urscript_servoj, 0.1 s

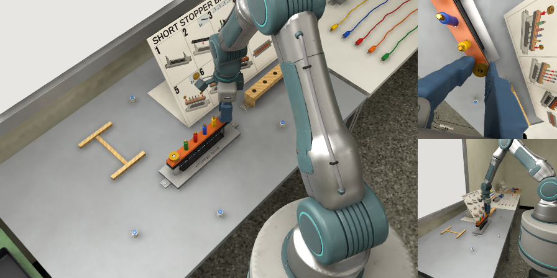R joints 18 42 109 1 29 109, 525 -161 101, 1 1 -100, 79 -62 0, 25. Torso joints 276. Camera -98 416 1187, 43 -36 -82, -64 -77 0
servoj([0.3157, 0.7254, 1.9081, 0.0120, 0.5016, 1.9101])
rq_move(185)
set_torso([0.276])

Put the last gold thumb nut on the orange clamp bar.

servoj([0.3213, 0.7213, 1.9149, 0.0025, 0.5003, 2.3877])
rq_move(254)
